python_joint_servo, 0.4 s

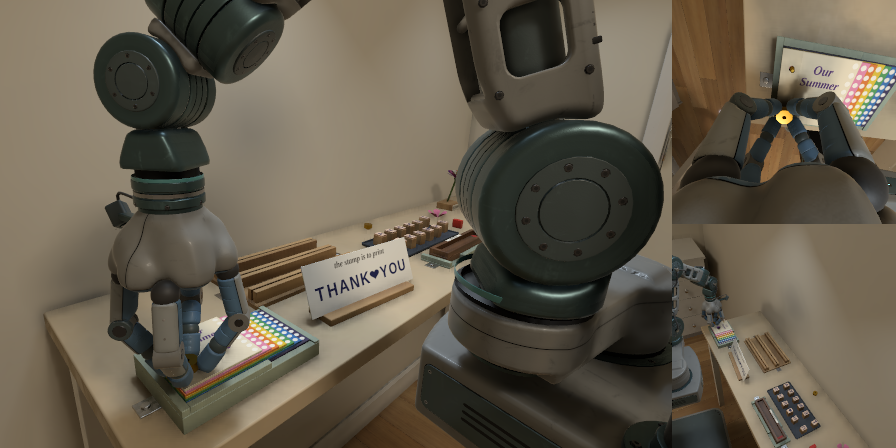R joints -85 42 11 125 0 44 162, 299 376 860, -1 0 -100, -48 -88 0, 18, tips 0 -17 157, 18 0 157, 0 20 157, -19 0 157. Torso joints 541. Base. Camera -45 471 1106, 74 -61 -29, -63 -77 4
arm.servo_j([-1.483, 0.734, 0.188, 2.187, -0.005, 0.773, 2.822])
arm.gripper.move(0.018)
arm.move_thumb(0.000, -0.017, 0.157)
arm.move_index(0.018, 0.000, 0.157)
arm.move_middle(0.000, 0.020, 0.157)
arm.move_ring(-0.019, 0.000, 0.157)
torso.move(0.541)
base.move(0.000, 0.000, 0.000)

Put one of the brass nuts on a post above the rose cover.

arm.servo_j([-1.405, 0.618, 0.158, 2.224, 0.002, 0.766, 2.254])
arm.gripper.move(0.039)
arm.move_thumb(0.000, -0.028, 0.157)
arm.move_index(0.028, 0.000, 0.157)
arm.move_middle(0.000, 0.030, 0.157)
arm.move_ring(-0.029, 0.000, 0.158)
base.move(0.000, 0.000, -0.001)
